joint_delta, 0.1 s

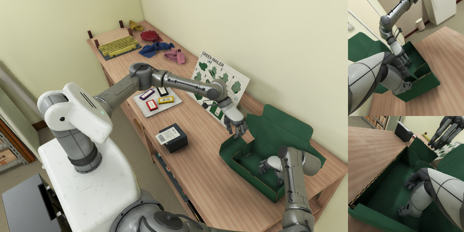R joints 47 36 -47 77 88 -66 -57, 666 -150 18, 1 1 -100, 2 100 1, 62, tips 12 12 133, 25 91 135, 7 89 135, -11 90 131. L joints 71 46 -75 91 105 -47 -39, 659 68 142, 1 -4 -100, -5 100 -4, 16, tips 16 -35 134, 24 -67 135, 6 -67 135, -12 -69 132. Torso joints 798. Base. Camera 47 -455 1016, 37 64 -68, 79 -60 -13

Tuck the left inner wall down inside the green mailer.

R497492491483493503492498t500502500i500500501m500500501r500500500 L429524578483582507381506t499504500i501496500m500498500r500498500 T499 B500500500
